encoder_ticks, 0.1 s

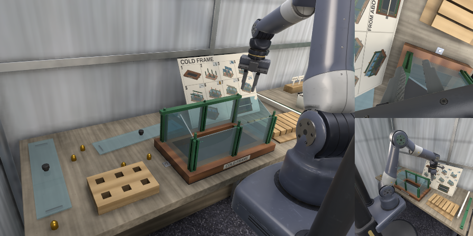R joints 25 28 87 3 64 28, 467 -176 186, 4 4 -100, -81 -59 -6, 30. Torso joints 535. Base. Camera -154 569 504, 74 -49 -46, -53 -85 6
2333,2366,3032,2086,2779,2361,30,535,0,0,2048

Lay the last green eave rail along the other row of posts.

2387,2409,2996,2077,2777,2207,30,535,0,0,2048
